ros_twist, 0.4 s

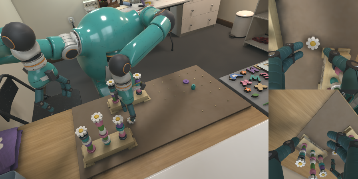R 401 -382 215, -1 1 -100, -54 84 1, 60, tips 0 -39 145, 12 38 147, -12 38 146. L 499 -166 74, 1 0 -100, 98 -22 1, 43, tips 0 31 145, 12 -29 146, -12 -30 146. Base. Camera 909 -345 581, -67 35 -65, 55 83 -12

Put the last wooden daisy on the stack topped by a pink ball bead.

right_twist: {linear: {x: 0.000, y: 0.000, z: 0.000}, angular: {x: 0.00, y: 0.00, z: 0.00}}
right_gripper: {position: 0.060}
right_thumb: {thumb_x: 0.000, thumb_y: 0.000, thumb_z: 0.000}
right_index: {index_x: 0.000, index_y: 0.000, index_z: 0.000}
right_middle: {middle_x: 0.000, middle_y: 0.000, middle_z: 0.000}
left_twist: {linear: {x: 0.003, y: 0.005, z: -0.087}, angular: {x: 0.00, y: 0.00, z: 0.00}}
left_gripper: {position: 0.035}
left_thumb: {thumb_x: 0.000, thumb_y: -0.007, thumb_z: 0.000}
left_index: {index_x: 0.000, index_y: 0.009, index_z: 0.000}
left_middle: {middle_x: 0.000, middle_y: 0.010, middle_z: 0.000}
cmd_vel: {linear: {x: 0.000, y: 0.000}, angular: {z: 0.000}}
